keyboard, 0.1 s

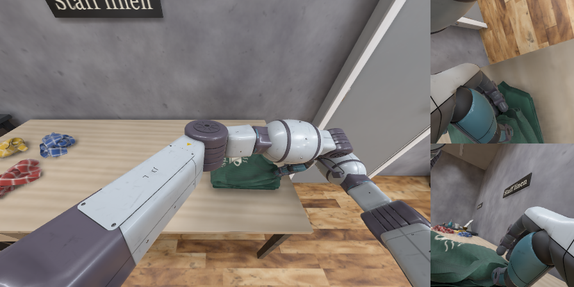R 294 561 581, -81 59 -2, -55 -75 37, 25, tips 21 35 153, 30 80 154, 6 80 155. L 299 560 400, -79 61 2, -54 -69 -47, 25, tips 21 -35 153, 30 -80 154, 6 -80 154. Base. Head 0 43. Camera 1451, 0 68 73, 100 0 0

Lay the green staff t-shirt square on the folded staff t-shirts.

R> d9 r1 w2 L> d6 r1 l1 x1
